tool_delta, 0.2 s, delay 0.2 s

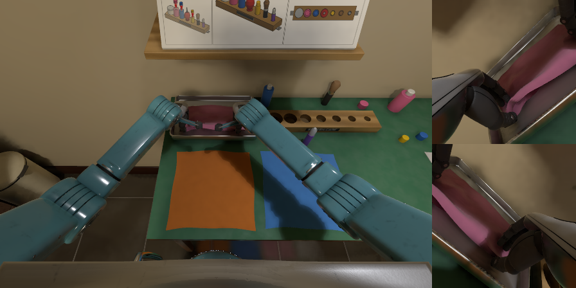R 77 580 451, 0 100 6, 1 -6 100, 23, tips 15 27 125, 21 65 125, 4 65 125. L -114 579 454, 0 100 4, -1 4 -100, 22, tips 16 -28 124, 21 -64 125, 4 -66 125. Base. Head 0 57. Camera 1361, 0 84 54, 100 0 0

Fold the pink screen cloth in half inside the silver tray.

R499505503499500500487t500507500i500493500m500493500 L500500500500500500488t500494500i500508500m500507500 B500500500 E501500
